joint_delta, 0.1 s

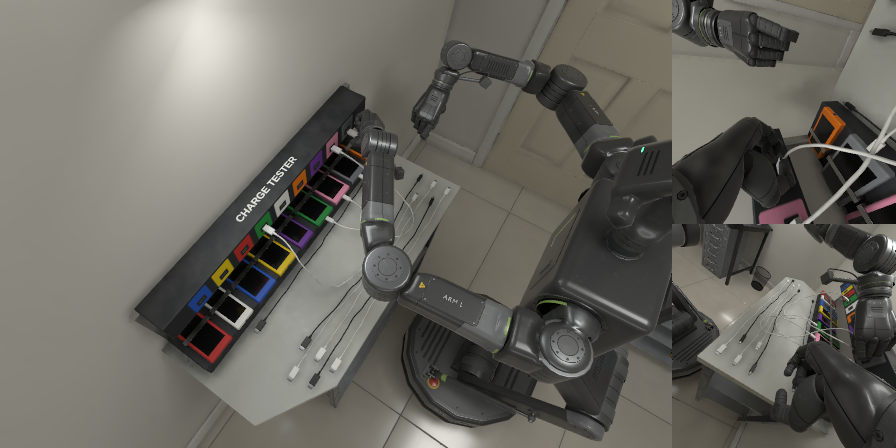R joints 82 53 -67 82 114 -85 -61, 493 -258 138, 0 0 -100, 0 100 0, 10, tips 18 29 106, 18 65 108, 6 43 74, -10 41 66, -21 39 60. L joints 93 10 -85 70 72 -41 -39, 646 -98 181, 70 0 -71, 1 100 0, 0, tips 18 -37 105, 19 -55 107, 6 -43 73, -10 -40 65, -21 -39 59. Torso joints 276. Base. Camera 268 551 1049, 27 -39 -88, -83 -56 -1

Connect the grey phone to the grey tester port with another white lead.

R500498499496500499499501t500499500i500500500m500501499r500500500l501500499 L499493504477512502479501t501494498i502506497m500500497r500500497l501500497 B500500500
